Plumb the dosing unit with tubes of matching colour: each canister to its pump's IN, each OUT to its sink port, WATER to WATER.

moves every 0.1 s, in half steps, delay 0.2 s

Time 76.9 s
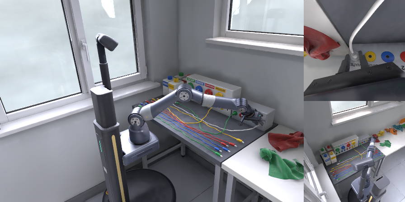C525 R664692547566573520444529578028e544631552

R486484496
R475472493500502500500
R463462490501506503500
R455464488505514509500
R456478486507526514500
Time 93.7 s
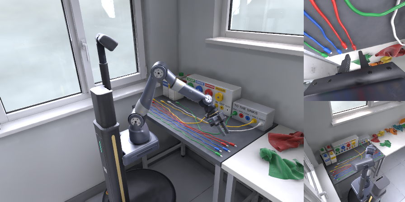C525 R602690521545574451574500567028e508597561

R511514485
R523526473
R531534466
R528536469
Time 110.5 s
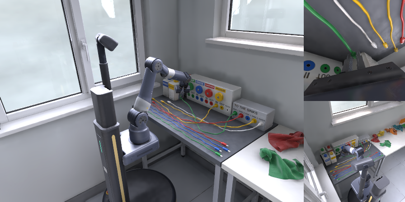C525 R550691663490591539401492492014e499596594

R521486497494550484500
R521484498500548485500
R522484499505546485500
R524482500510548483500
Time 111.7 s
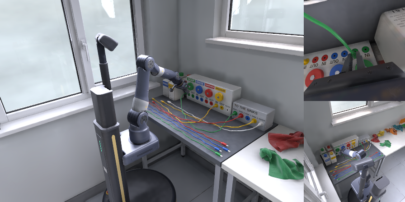C525 R565680664551578537438504578014e486591589

R501498498
R501498498
hold
hold
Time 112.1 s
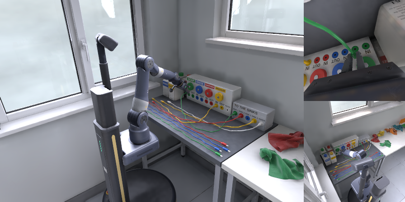C525 R566679664554574539441500581014e485591588

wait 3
R504508500
R509518504
R514534509501502498500
R518544513
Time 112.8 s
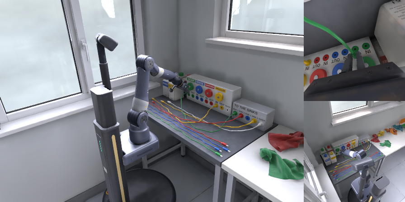C525 R566680665554575539441500581014e486591589

R520548514
R520538514500502500500
R516526512
R515512511
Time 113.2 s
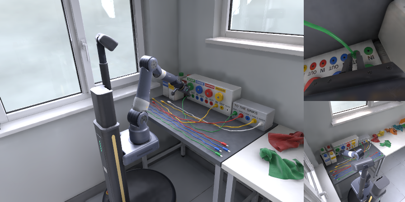C525 R570689667555574539442500581014e491594595

R514502509501500498500
R513498506
R511498505
R509500504
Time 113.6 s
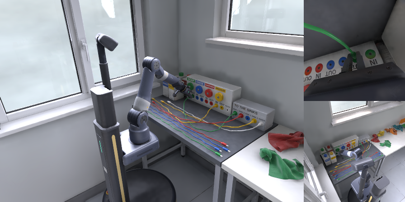C525 R573693670555574538443500582014e495596599

hold
hold
hold
R507498503503500499500
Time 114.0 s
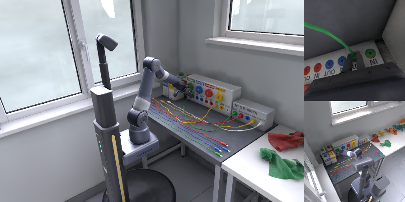C525 R574692671555574539442500582014e496597599

R513498506
R515498509
R519498511502500496500
R524498515
R526498516504500495500
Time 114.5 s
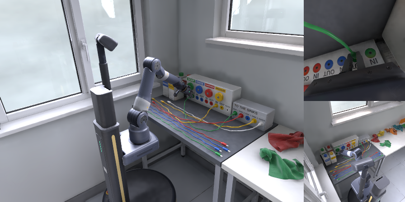C525 R575692671555574539442500582014e496597600

R526496516
R529496518505502494500
R531496519
hold
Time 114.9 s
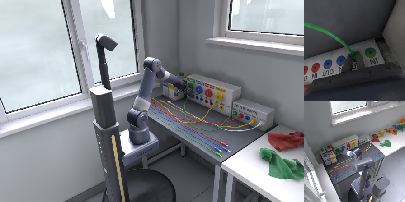C525 R576692672555574539442500582014e497598600

hold
R519498511504500495500
R507498503503500499500
R501498498502500501500
R494498495
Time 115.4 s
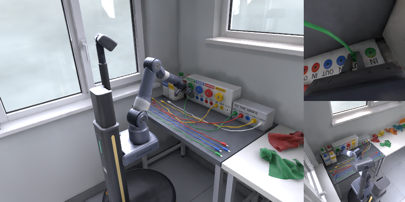C525 R576692672555574538442500582014e497598600

R494498493500502500500
hold
hold
R499498497500500500500 B500500500
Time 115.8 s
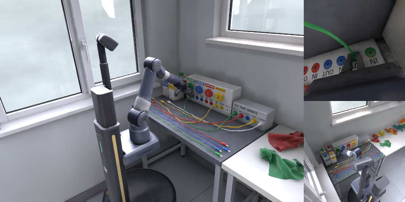C525 R576692672555574539442500582014e497597600

hold
hold
hold
R499498497500500500514
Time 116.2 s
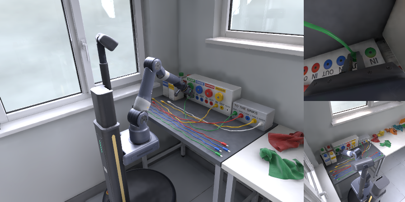C525 R576692672555574539442500582014e497597600

R495498496
R494498495499500502500
R495498496
hold
R499498497
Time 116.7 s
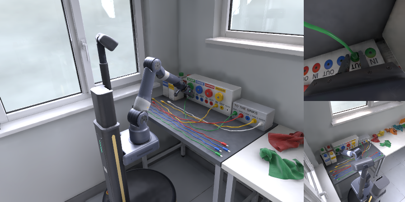C525 R575692671554574539442500582028e496597599

hold
R494490495
R487480490
R476468485498498499500
R466462478494496499500
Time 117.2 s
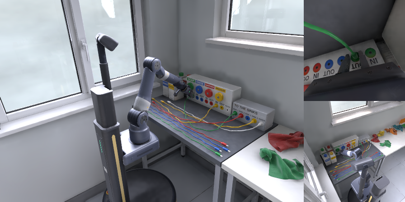C525 R574692671554575539442500582028e496597599

R462470478485488504500
R461488480474480508500
R461502484470470513500
R461508489468464516500
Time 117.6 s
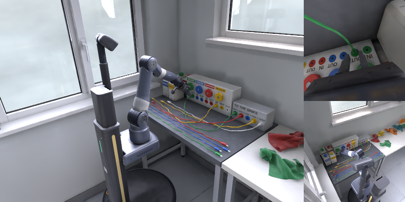C525 R568685667552577537439504579028e490593593

R462510491473460516500
R462510491478456519500
R463508489484454519500
R464508492489452519500
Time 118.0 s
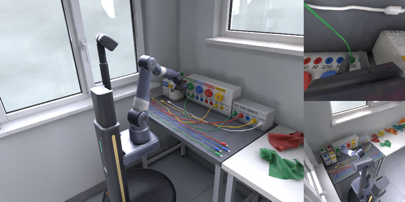C525 R560686665535589529420512559028e489593592

R463508494496452518500
R464506492501450518500
R466504493508450517500
R467504496513450515500
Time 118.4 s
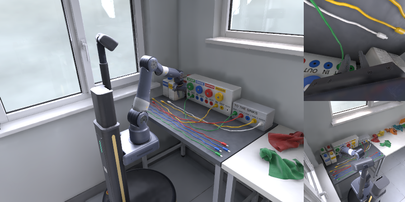C525 R552688663512595529404504527028e491593593

R467504496516452512500
R467504496522452510500
R469502496527454508500
R469502495531454505500
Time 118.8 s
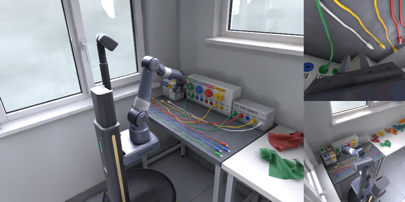C525 R544690662489592537401492491028e494594592

R471500495531458504500
R473498496532462502500
R479500497527472499500
R487500499516482499500
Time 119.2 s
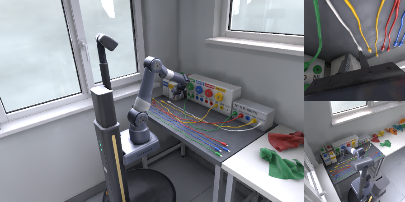C525 R537690661470582549410493457028e498595591

R492500498509490500500
R496498498504496500500
R499498497502498501500
hold
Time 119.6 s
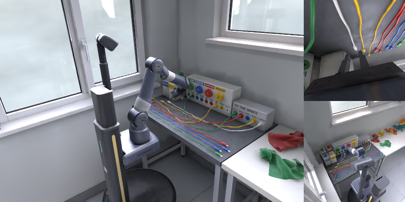C525 R534690661462575554418500443028e500596591

hold
hold
hold
R492506507
R486516516
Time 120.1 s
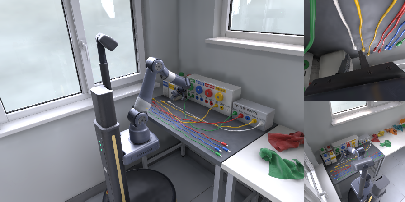C525 R534690661461574555418500442028e500596591

R476528528500502500500
R471534535500504500500
R472536531
R481532522500502500500
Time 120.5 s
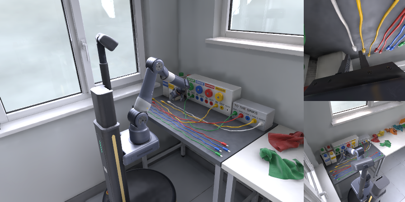C525 R531694665462574555418500443028e501597593

R490526513
R496520505
R498514499
R500510500
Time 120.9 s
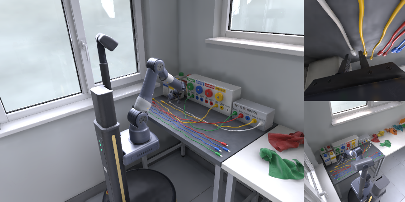C525 R527701670462574555417500444028e502599598

hold
hold
R501500498500500500471
hold
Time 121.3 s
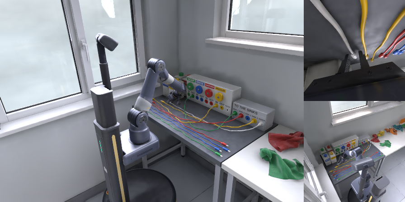C525 R527703671462574555417500444028e503600599

hold
R498500499
hold
hold
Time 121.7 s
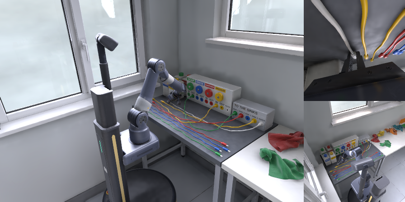C525 R527703671462574555417500444014e503600599

hold
R498490499
R501478498
R505462494501502498500
R515452487500508500500
R537454468500518500500
